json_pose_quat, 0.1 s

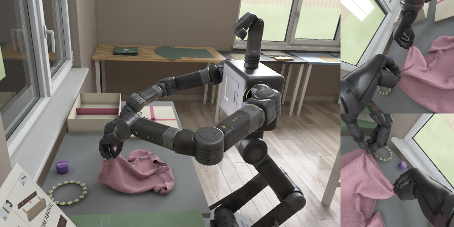R 602 -20 112, 3 1 -100, 96 29 3, 0, tips 17 48 121, 20 60 126, 4 55 124, -12 52 122, -27 54 109. L 595 128 148, 2 -3 -100, -64 77 -4, 0, tips 16 -46 121, 20 -60 125, 4 -59 125, -12 -54 122, -28 -57 110. Base. Camera 555 1173 812, -16 -90 -41, -99 15 5
{"right": {"position": [0.602, -0.020, 0.112], "rotation": [0.010, 0.597, 0.802, 0.012], "gripper": 0.000, "thumb": [0.017, 0.048, 0.121], "index": [0.020, 0.060, 0.126], "middle": [0.004, 0.055, 0.124], "ring": [-0.012, 0.052, 0.122], "little": [-0.027, 0.054, 0.109]}, "left": {"position": [0.595, 0.128, 0.148], "rotation": [0.003, -0.339, 0.941, -0.018], "gripper": 0.000, "thumb": [0.016, -0.046, 0.121], "index": [0.020, -0.060, 0.125], "middle": [0.004, -0.059, 0.125], "ring": [-0.012, -0.054, 0.122], "little": [-0.028, -0.057, 0.110]}, "base": [0.000, 0.000, 0.000]}

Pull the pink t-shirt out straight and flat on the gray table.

{"right": {"position": [0.605, -0.045, 0.101], "rotation": [0.010, 0.599, 0.800, 0.012], "thumb": [0.018, 0.066, 0.112], "index": [0.020, 0.042, 0.119], "middle": [0.005, 0.049, 0.121], "ring": [-0.013, 0.052, 0.122], "little": [-0.027, 0.055, 0.109]}, "left": {"position": [0.597, 0.105, 0.134], "rotation": [0.005, -0.339, 0.941, -0.018], "thumb": [0.018, -0.063, 0.113], "index": [0.020, -0.045, 0.119], "middle": [0.004, -0.052, 0.121], "ring": [-0.013, -0.055, 0.122], "little": [-0.028, -0.056, 0.110]}}
